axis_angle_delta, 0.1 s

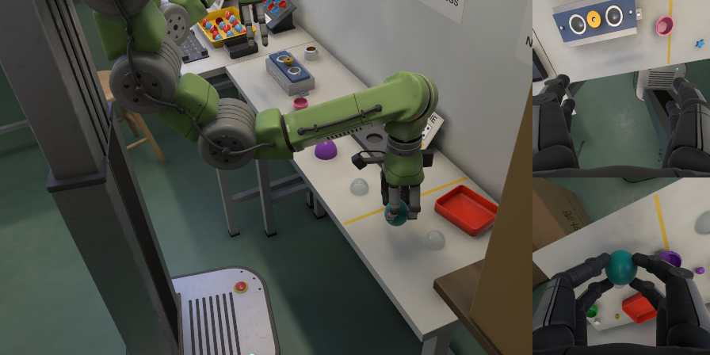R 488 -264 103, 0 0 -100, 16 99 0, 25, tips 19 -20 146, 18 21 146, -18 18 146, -18 -18 146. L 309 384 206, 0 0 -100, 1 -100 0, 126, tips 18 74 147, 18 -74 147, -18 -74 147, -18 74 147. Camera 183 -960 843, 6 75 -65, 98 -16 -10

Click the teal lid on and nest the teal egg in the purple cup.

right position: 2.4 4.6 0.5; rotation: 0.61 0.78 0.11 0.2; gripper: 1.0; thumb: -0.2 1.5 -0.5; index: 0.1 -2.0 -0.7; middle: 0.0 -2.0 -0.8; ring: 0.1 1.9 -0.8
left position: 0.0 0.0 0.0
